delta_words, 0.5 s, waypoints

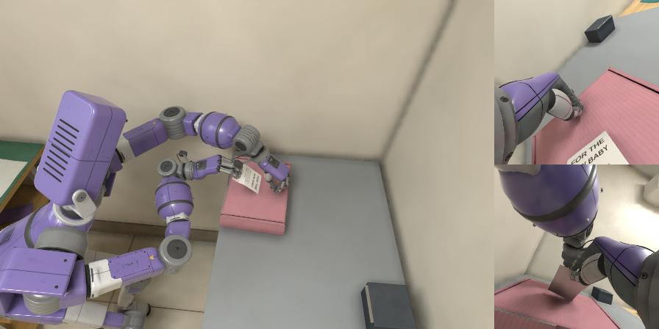R -30 857 748, 87 49 9, 50 -85 -19, 0, tips 15 42 124, 21 54 125, 4 54 125, -13 49 122. L 109 921 715, 7 100 -2, -93 7 37, 0, tips 14 -44 124, 21 -52 126, 4 -50 125, -13 -51 121. Base. Camera 1002, 1 74 67, 100 -1 0

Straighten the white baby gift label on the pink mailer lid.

R right 8 up 8 near 2 tipnear 3 ccw 1t501507498i500496498m500497499r500501500 L right 1 up 14 away 1 tipaway 0t501494498i500506498m500502499r500500500 B500500500
